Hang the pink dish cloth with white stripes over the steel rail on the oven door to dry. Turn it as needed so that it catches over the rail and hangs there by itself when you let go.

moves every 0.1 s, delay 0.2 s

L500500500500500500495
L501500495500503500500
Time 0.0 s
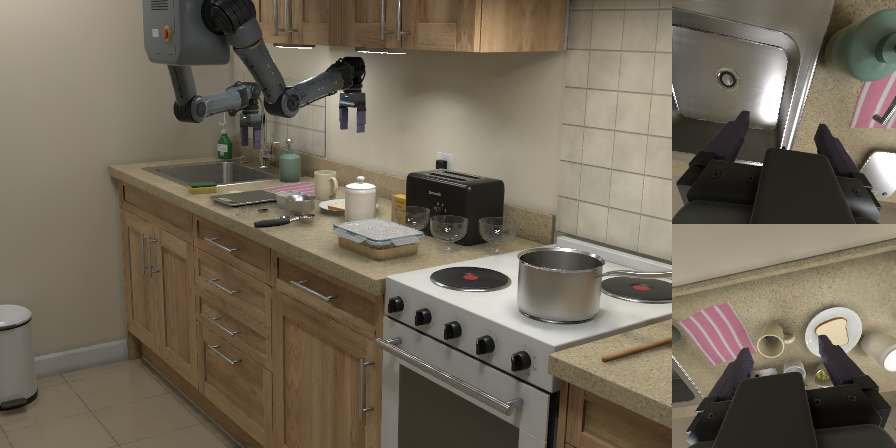C513 R518591994500600500555500416094e462559928 L420619999500600500554500416094e375574999

L501500488500506500484
L502500478500511500500
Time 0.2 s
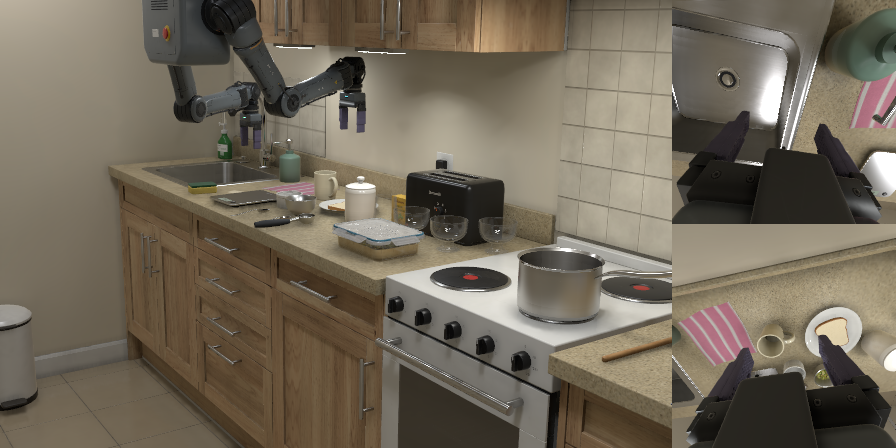C513 R518591994500600500555500416094e462559928 L420619999500600500554500416094e375574999

L503500469500516500489
L504501465500518500500
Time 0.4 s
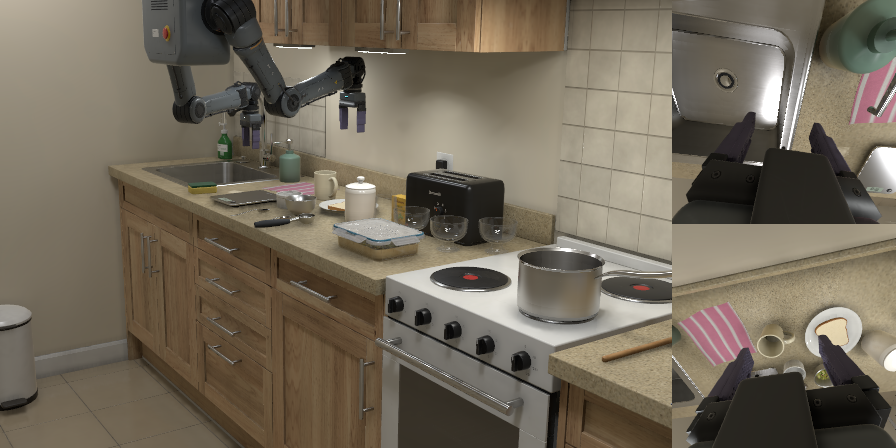C513 R518591994500600500554500416094e462559928 L420619999500600500549500413078e374574999

L504501464500518500489
L504500464500518500500
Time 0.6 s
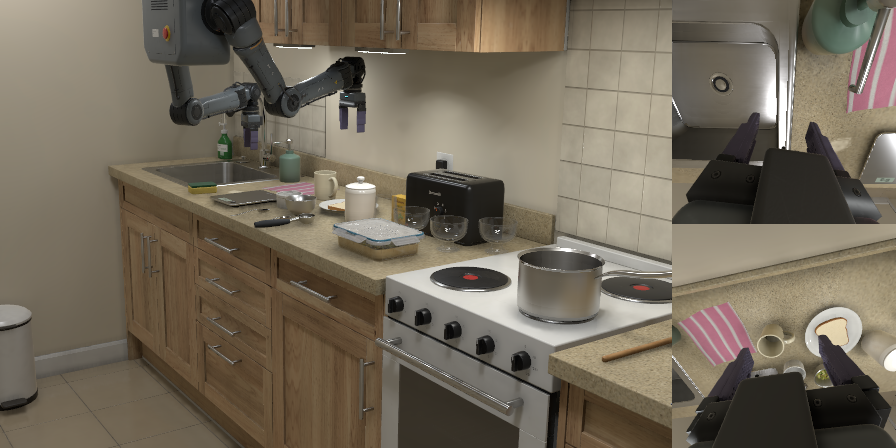C513 R518591994500600500554500416094e462559928 L421619999500600500537500407067e373575999

L504500464499519500489
L505501466499519500500
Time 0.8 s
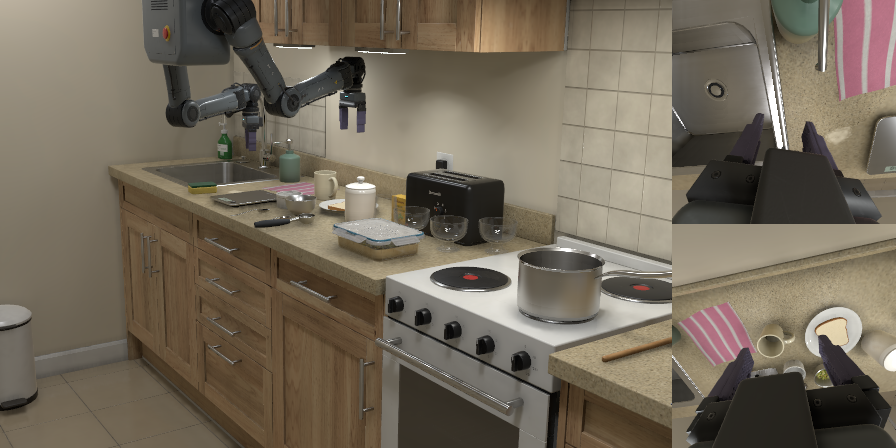C513 R518591994500600500554500416094e462559928 L422619999500600501523501403056e370576998

L508501467500518500500
L512502469500518500500
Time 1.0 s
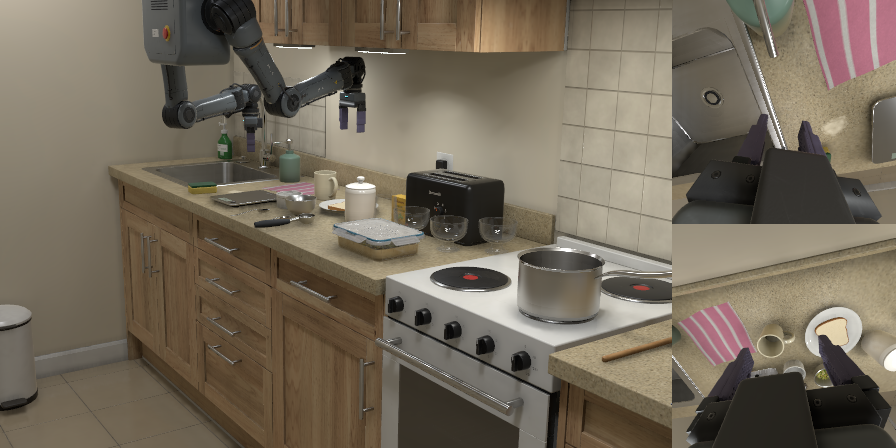C513 R518591994500600500554500416094e462559928 L423619999500600500509500400045e368577992

L517504472499518500500
L522505476499518500500
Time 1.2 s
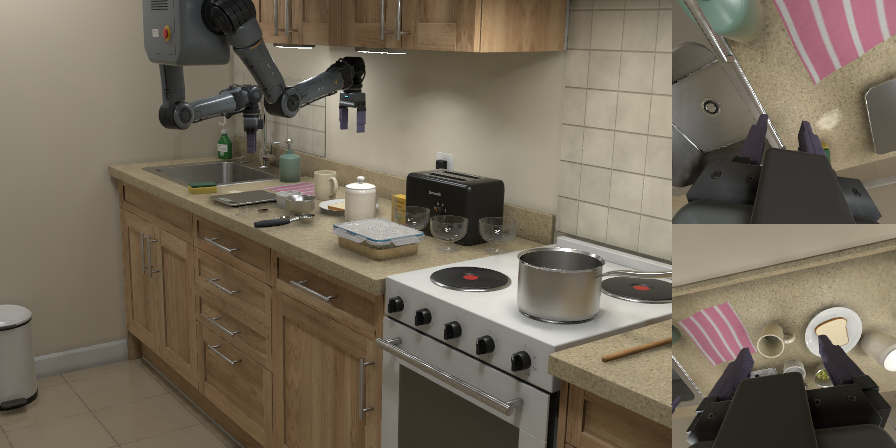C513 R518591994500600500554500416094e462559928 L425619999500600501495501400045e366577988

L526505478500519500497
L528506479500519500500
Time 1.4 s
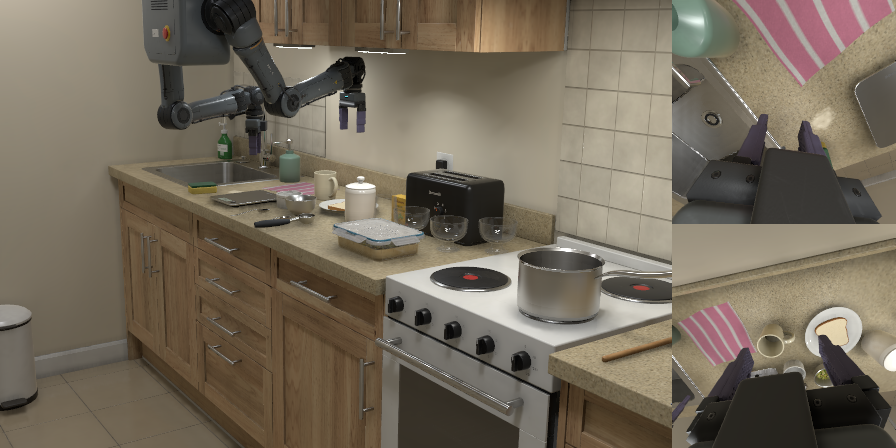C513 R518591994500600500554500416094e462559928 L429620999500600500481500402045e366577986

L529506480500518500500
L529506480500518500500
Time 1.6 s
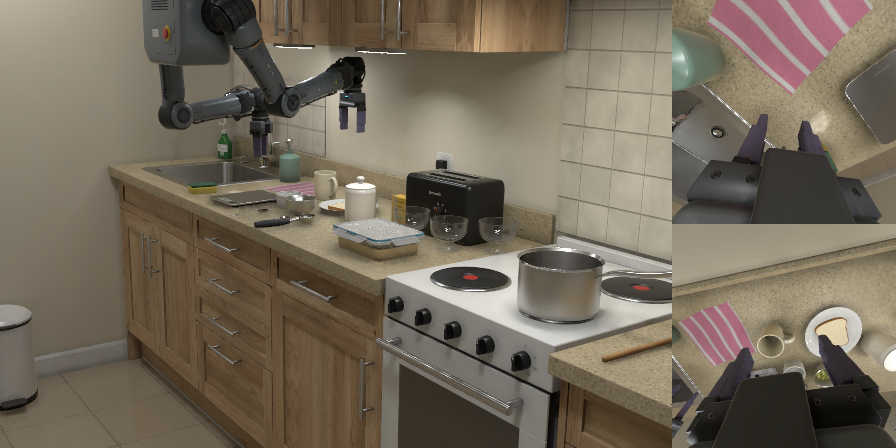C513 R518591994500600500554500416094e462559928 L435621999500600500467500406045e366577986

L529506480500518500500
L529506480499519499500
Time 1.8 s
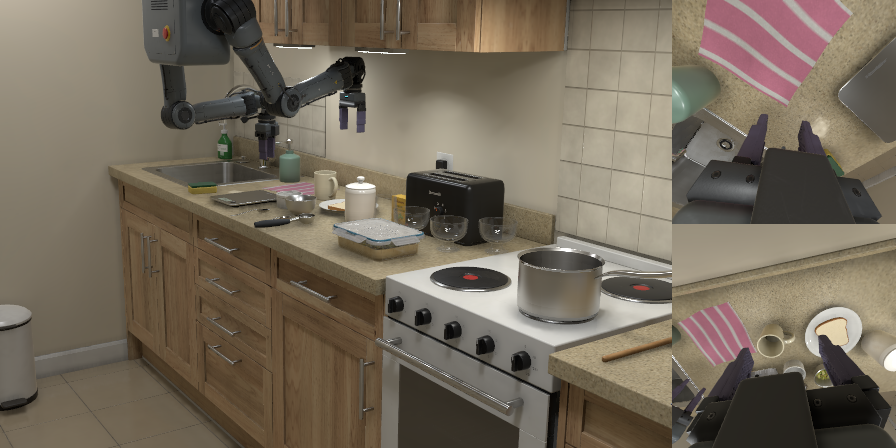C513 R518591994500600500554500416094e462559928 L442623999499600500454500411044e368577987

L529506480499519499500
L526506482500516500500
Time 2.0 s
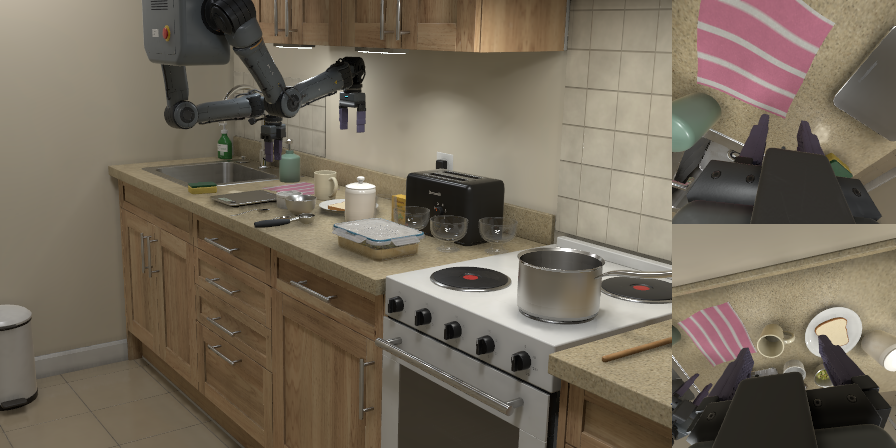C513 R518591994500600500554500416094e462559928 L448624999499600501442500419042e371577989

L519504487500512500500
L511502492500507499500
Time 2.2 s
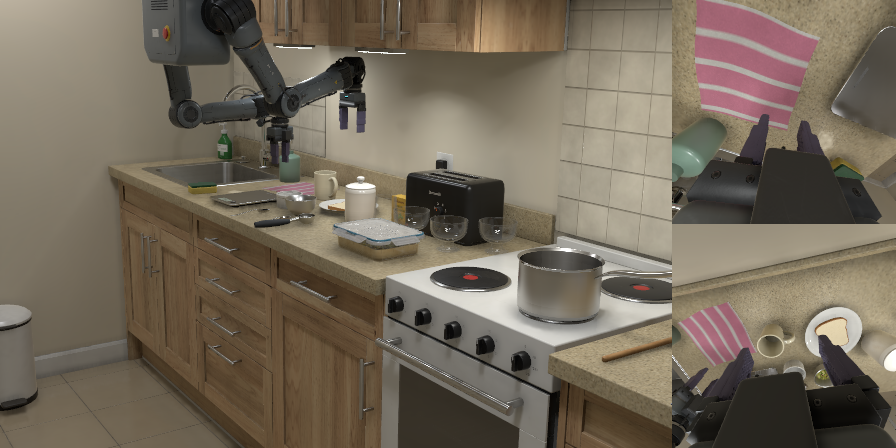C513 R518591994500600500554500416094e462559928 L454626999500600500431500428042e374576990

hold
hold
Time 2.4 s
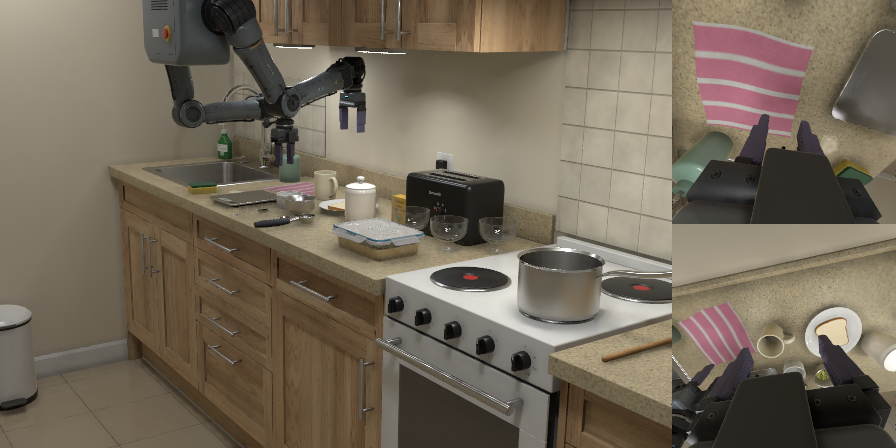C513 R518591994500600500554500416094e462559928 L458626999500600500425500433042e376576992

hold
L500501500
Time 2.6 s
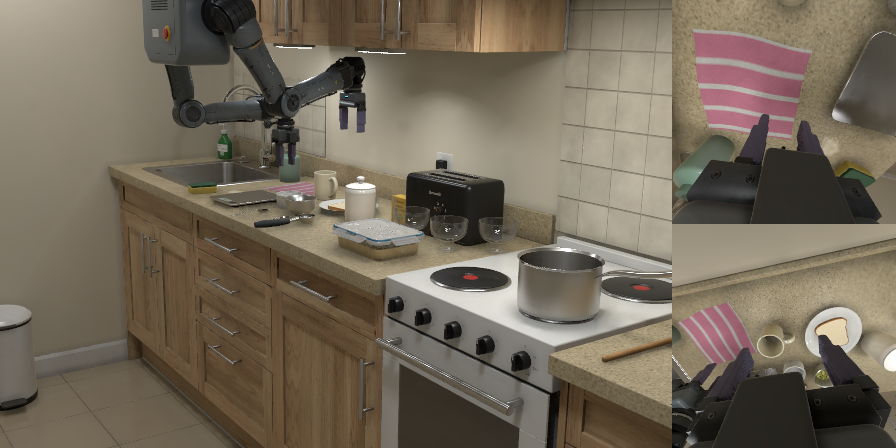C513 R518591994500600500554500416094e462559928 L458627999500600500425500434042e377576992

L500508500
L500516500
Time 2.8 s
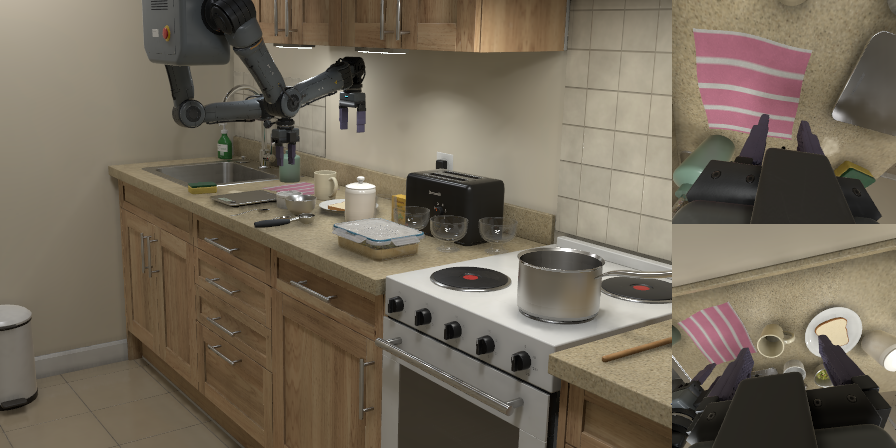C513 R518591994500600500554500416094e462559928 L458627999500600500425500434042e377576992

L500525499
L499532499
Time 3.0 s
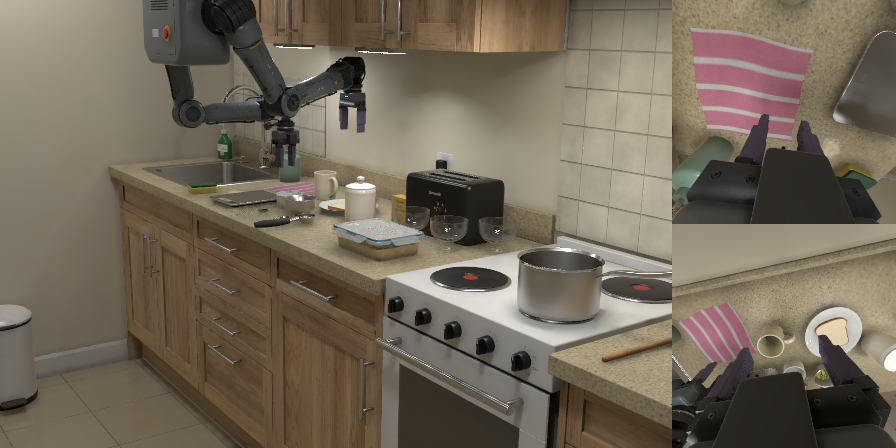C513 R518591994500600500554500416094e462559928 L458629999500600500425500434042e376576992

L499535500500499500500
L499534500
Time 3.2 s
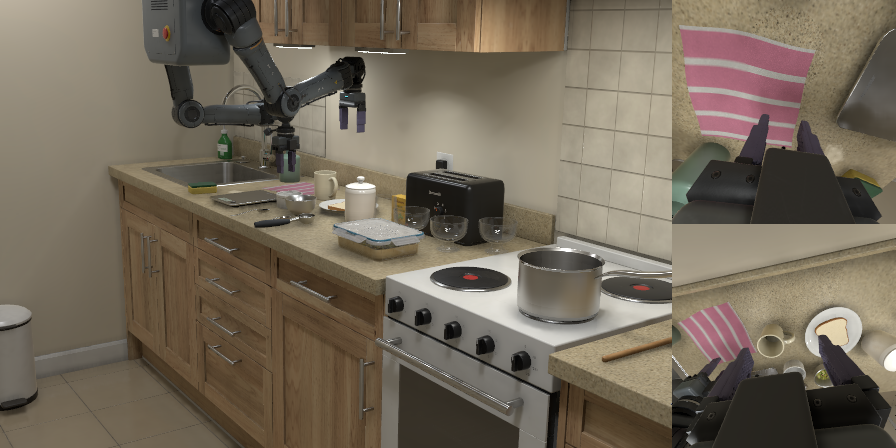C513 R518591994500600500554500416094e462559928 L458635999500600500425500434042e376576994

L500527499
L500519499
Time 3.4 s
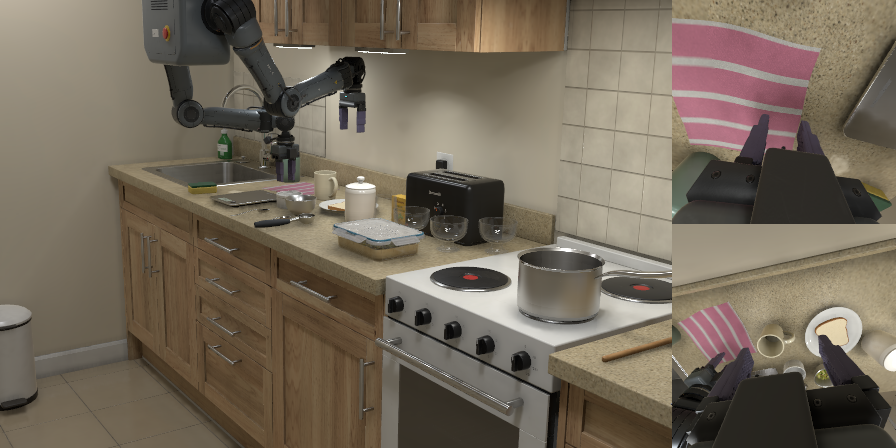C513 R518591994500600500554500416094e462559928 L458643999500600500425500433042e375576997

L500510500
hold
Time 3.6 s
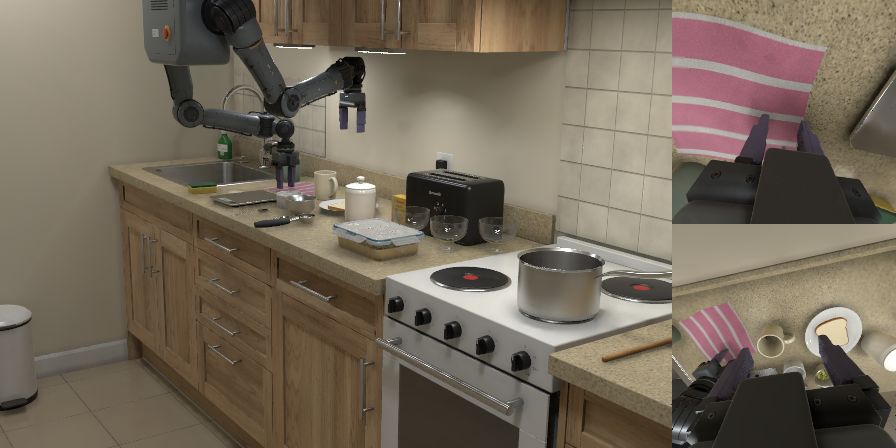C513 R518591994500600500554500416094e462559928 L458649999500600500425500433042e375576999

hold
hold
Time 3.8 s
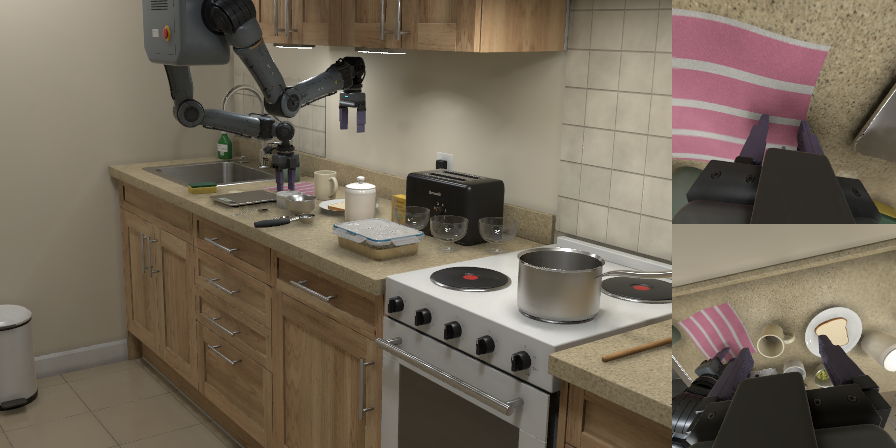C513 R518591994500600500554500416094e462559928 L458650999500600500425500433042e375576999

L500501500
L500504500
L500505500
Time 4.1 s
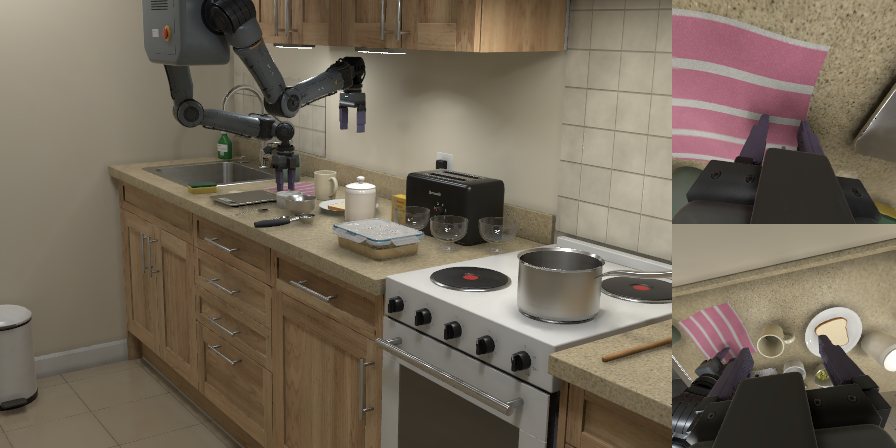C513 R518591994500600500554500416094e462559928 L458650999500600500425500433042e375576999

L500505500
L500500500500500500497
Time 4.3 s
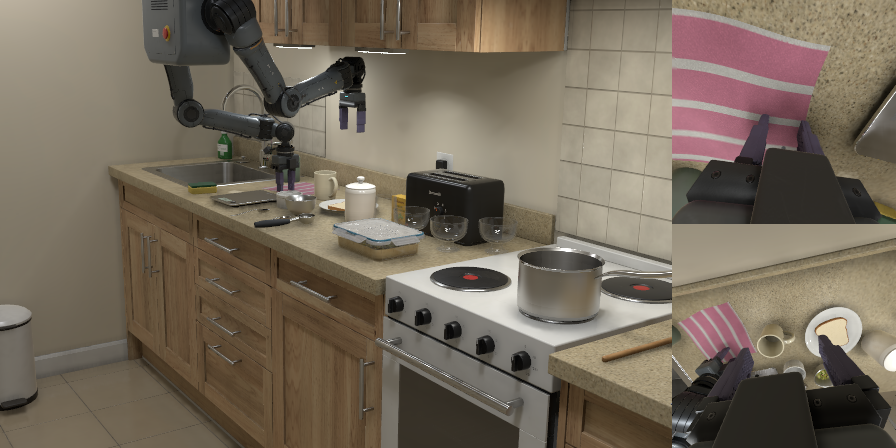C513 R518591994500600500554500416094e462559928 L458651999500600500425500433042e375576999

hold
hold
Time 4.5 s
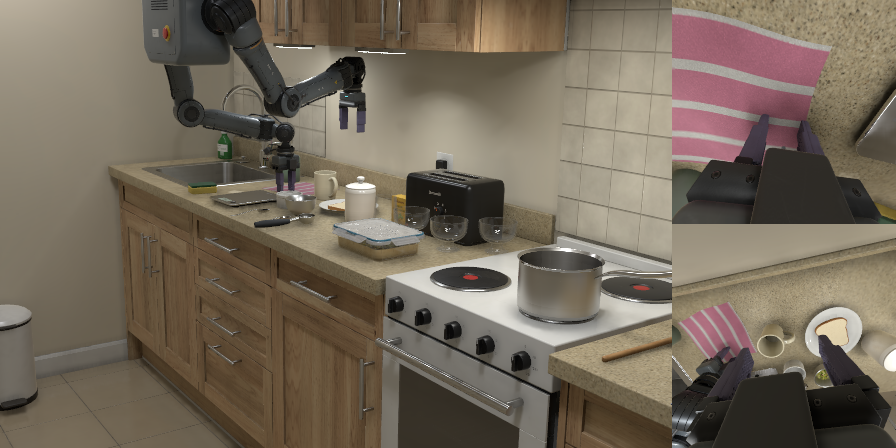C513 R518591994500600500554500416094e462559928 L458651999500600500425500433042e375575999

hold
hold
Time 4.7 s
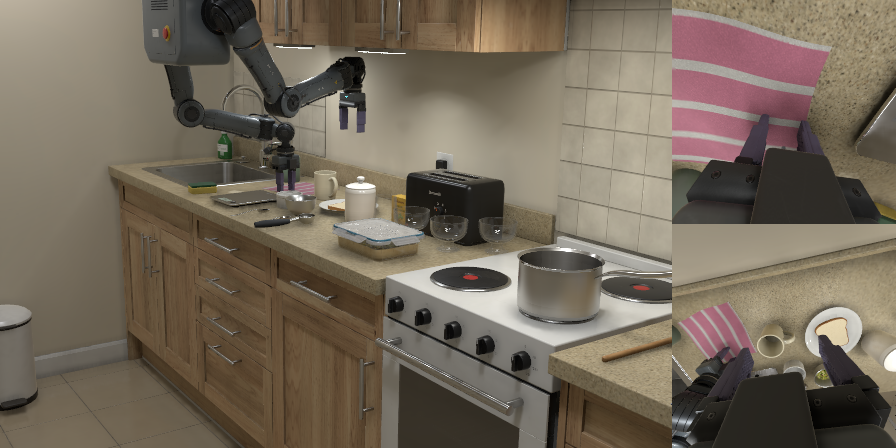C513 R518591994500600500554500416094e462559928 L458651999500600500425500433042e375576999

hold
L500501500
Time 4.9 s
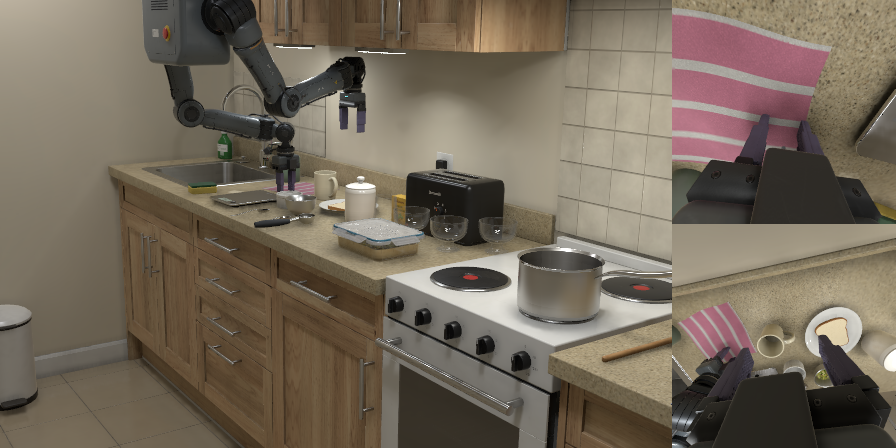C513 R518591994500600500554500416094e462559928 L458651999500600500425500433039e375576999

L500502500499500500490
L499502500
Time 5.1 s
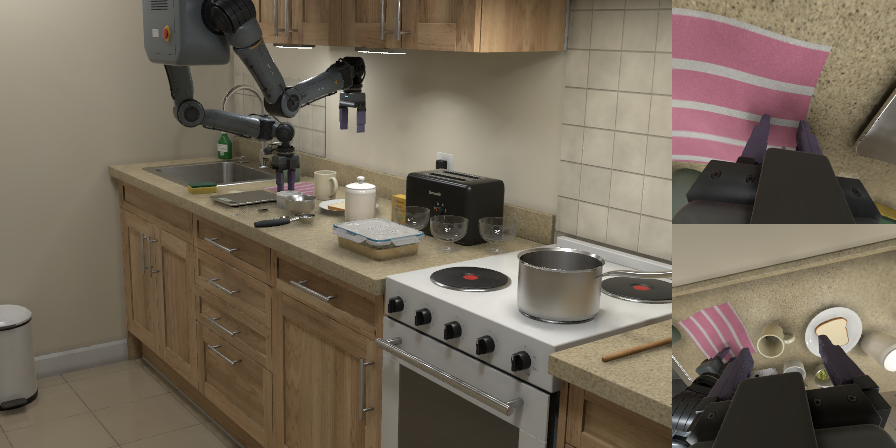C513 R518591994500600500554500416094e462559928 L458651999500600500425500433039e375576999

L499502500500500500490
hold
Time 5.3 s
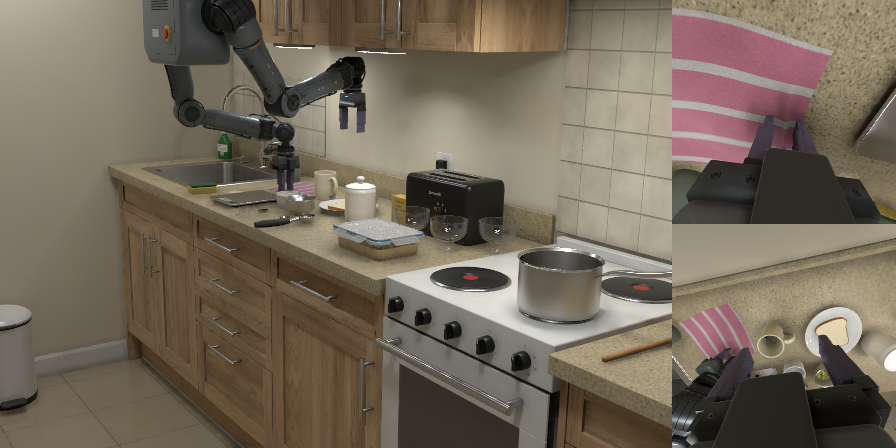C513 R518591994500600500554500416094e462559928 L458651999500600499425500433029e375575999

L500502499500500500490
hold
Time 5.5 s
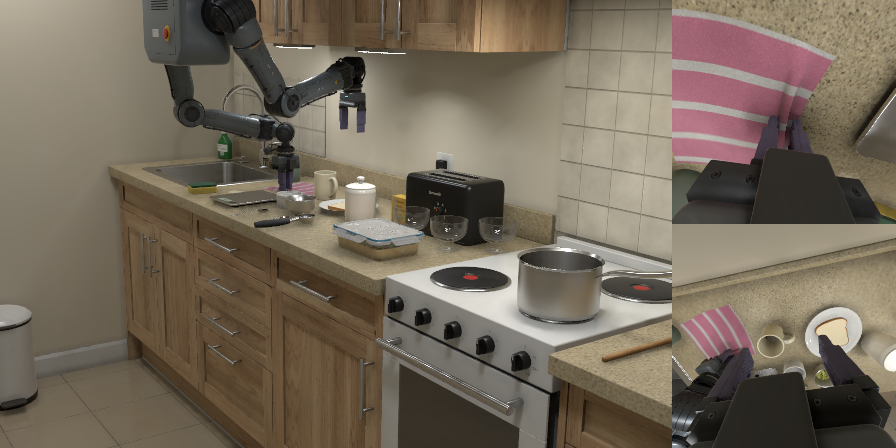C513 R518591994500600500554500416094e462559928 L458651999500600500425500433020e375576999

L499502500500500500495
L499502500500500500495
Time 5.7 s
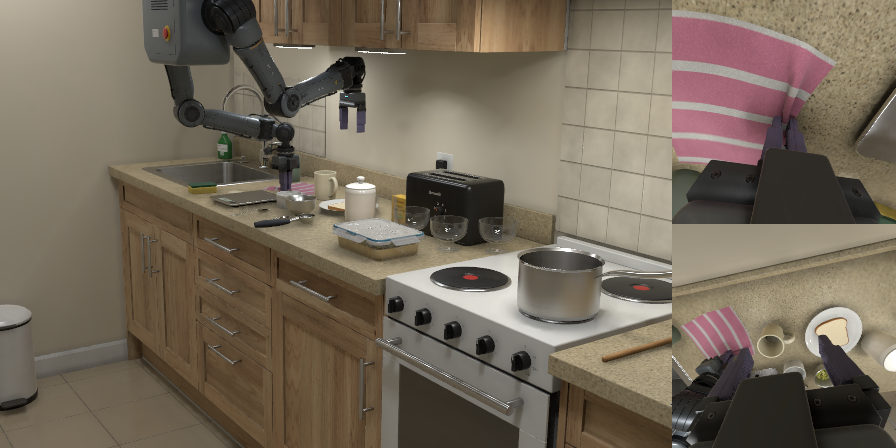C513 R518591994500600500554500416094e462559928 L458651999500600500425500433010e375576999

L500502499
hold
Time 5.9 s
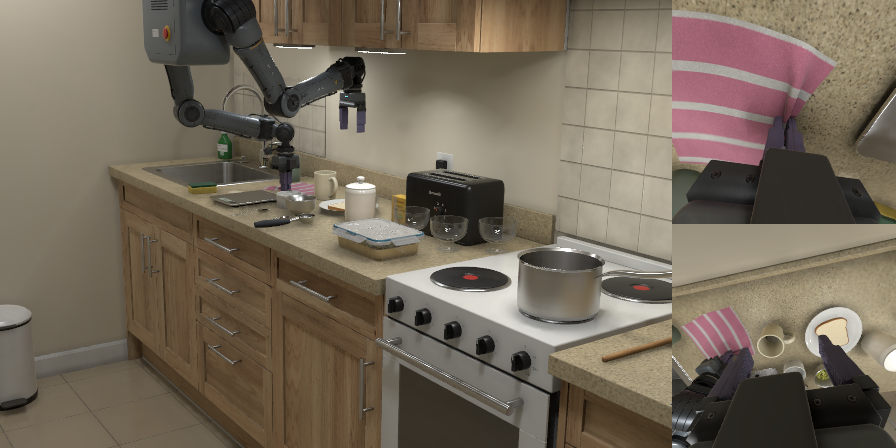C513 R518591994500600500554500416094e462559928 L458651999500600500425500433007e375576999

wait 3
L500492499
L500480500
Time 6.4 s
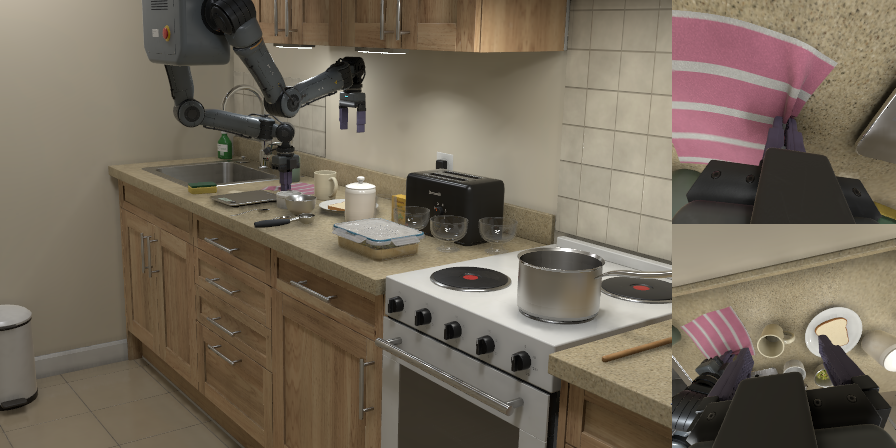C513 R518591994500600500554500416094e462559928 L458651999500600500425500433007e375576999

L503469501500502500500
L504462503501504500500
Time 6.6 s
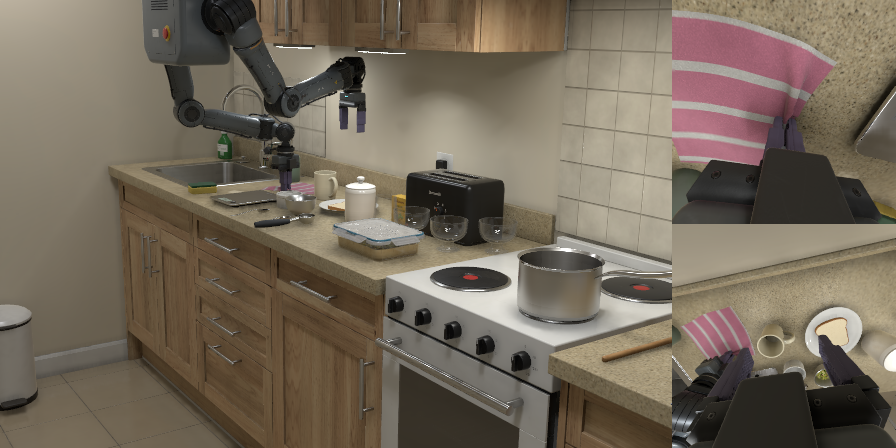C513 R518591994500600500554500416094e462559928 L458650999500600500425500433007e375576999

L504460502501504499500
L501463501502503498500
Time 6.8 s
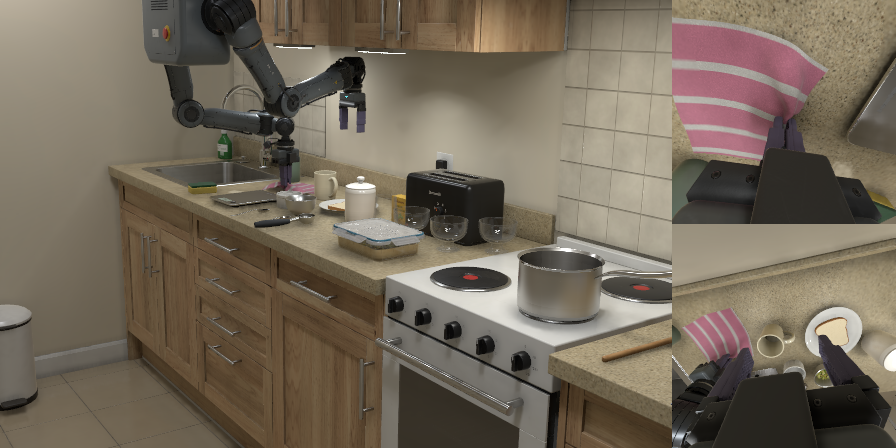C513 R518591994500600500554500416094e462559928 L458643999500600500425500434007e375576997

L499466500506503493500
L496469499509502488500
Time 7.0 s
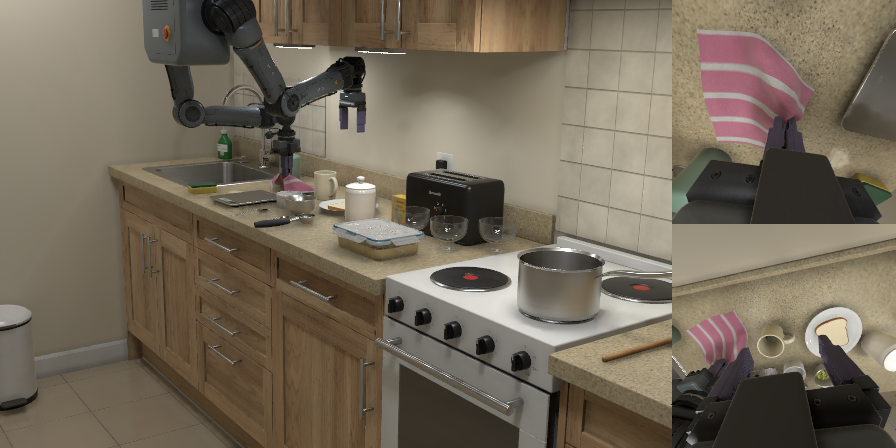C513 R518591994500600500554500416094e462559928 L459634999501600501423501437007e376576995

L494471497510502486500
L494472496511502485500
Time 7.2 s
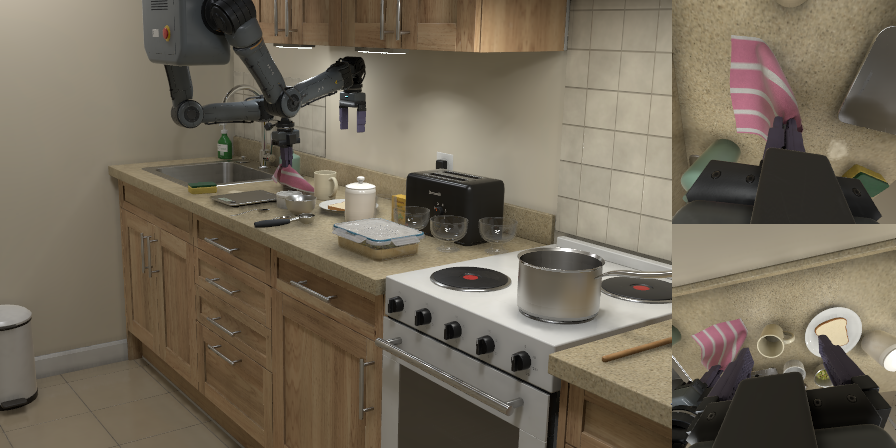C513 R519591994500600500554500416094e462559928 L459626999506600505421508439007e373576993

L494472496511502485500
L494472496510502486500
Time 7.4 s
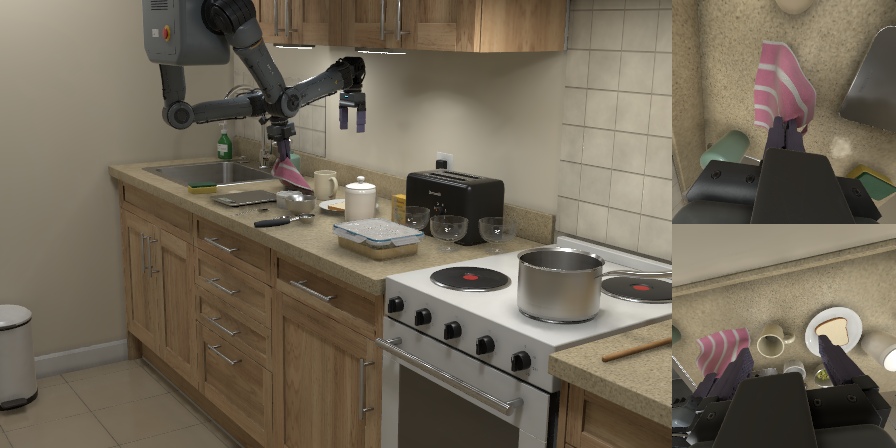C513 R518591994500600500555500416094e462559928 L458620999517598512422521441007e365577994

L495473495509503487500
L496475495508503487500
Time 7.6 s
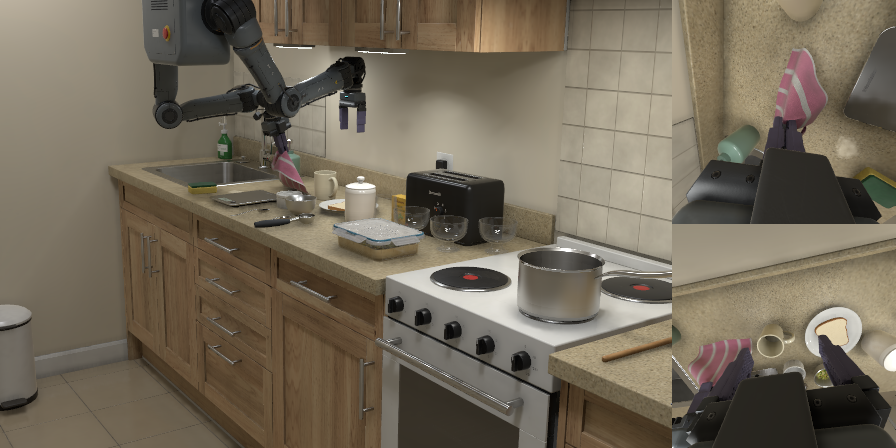C513 R518591994500600500554500416094e462559928 L456613999528594520424534444007e354576999

L496480496507502489500
L497487498505501493500
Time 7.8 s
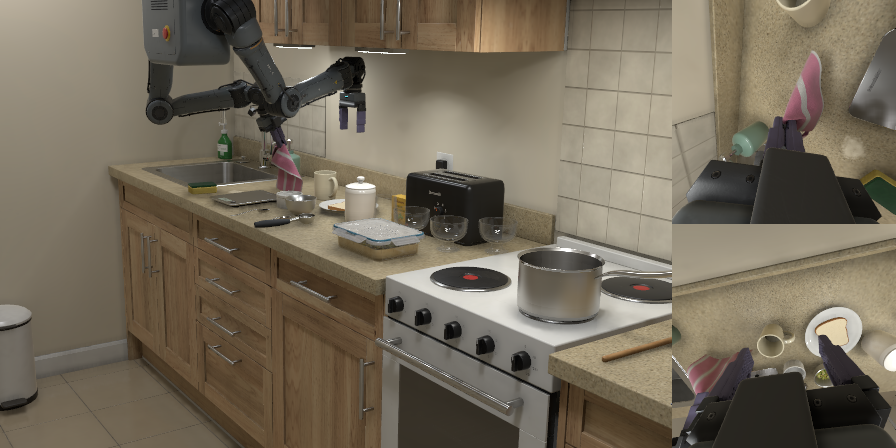C513 R518591994500600500554500416094e462559928 L455607999537589526427546449006e346572999

L499490498503501495500
L499491496503501495500
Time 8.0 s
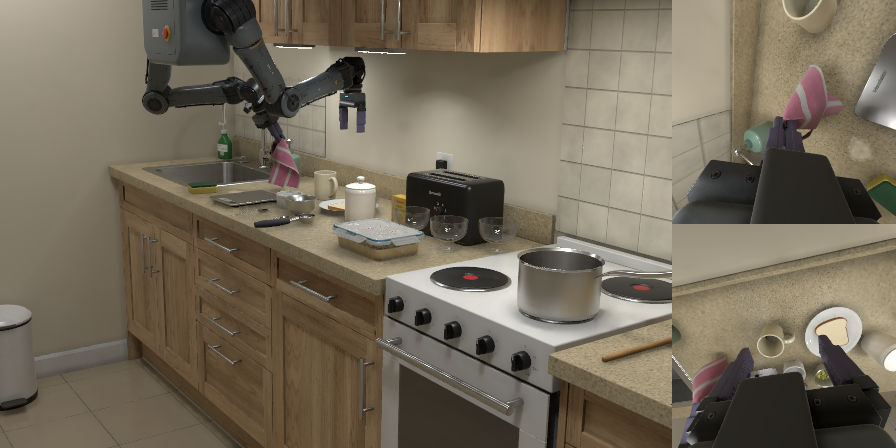C513 R518591994500600500554500416094e462559928 L454603999545584531431555453006e343563999

L498490497503501495500
L499490499503501495500
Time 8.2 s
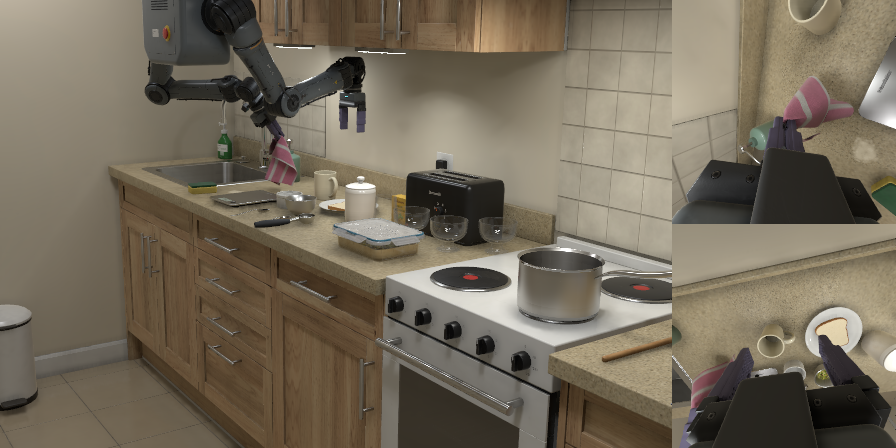C513 R518591994500600500554500416094e462559928 L454600999549581532433559455006e344557999

L498493497503501496490
L497492500503500496500
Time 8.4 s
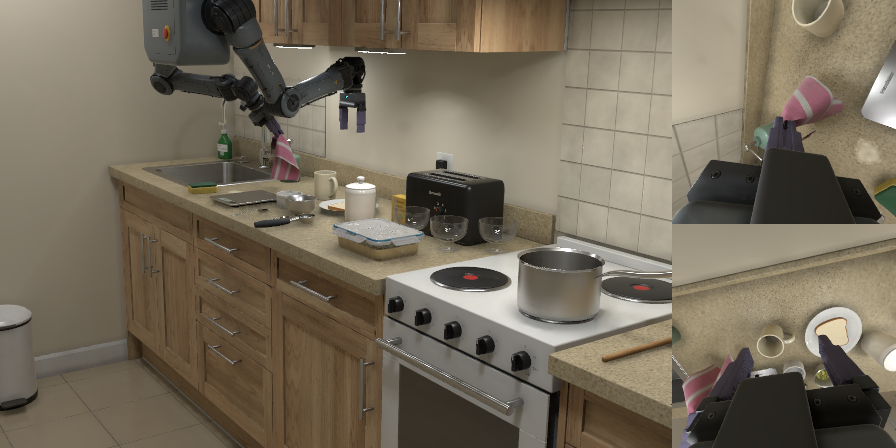C513 R518591994500600500554500416094e462559928 L454598999552578534435563457005e348548999

L496494499502500497500
L497495497502501497500
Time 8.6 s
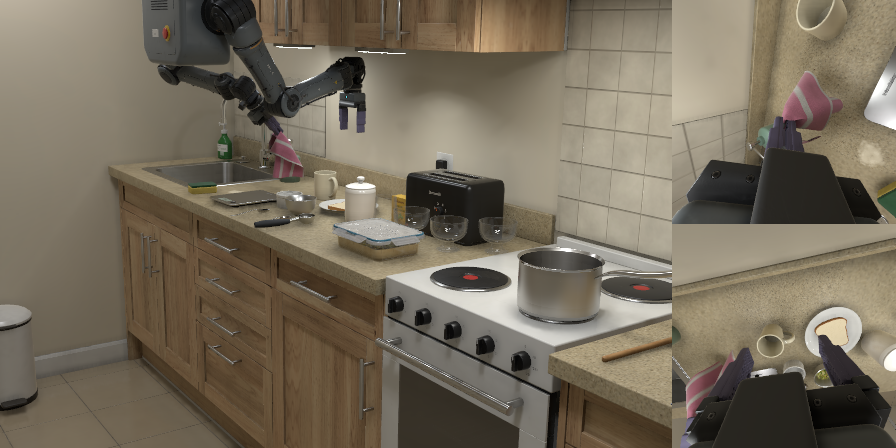C513 R518591994500600500554500416094e462559928 L453596999555575536437566458005e355539999

L497495499502501498500
L497497503502500499500
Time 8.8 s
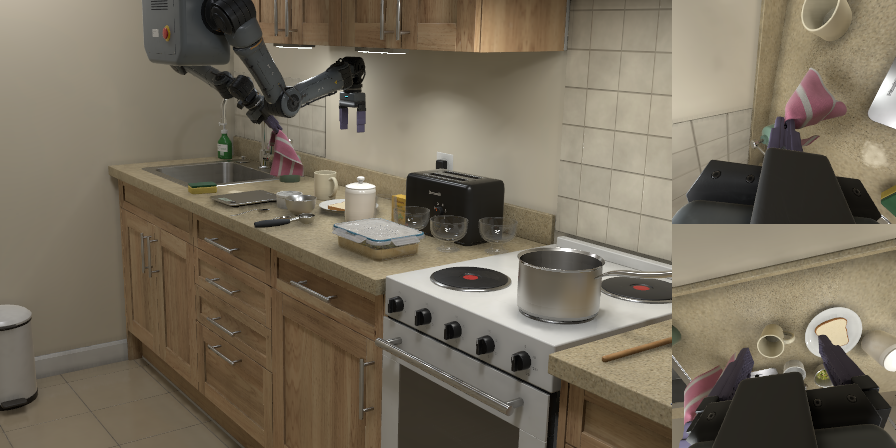C513 R518591994500600500554500416094e462559928 L453594999558573537439568459002e362531999

hold
hold
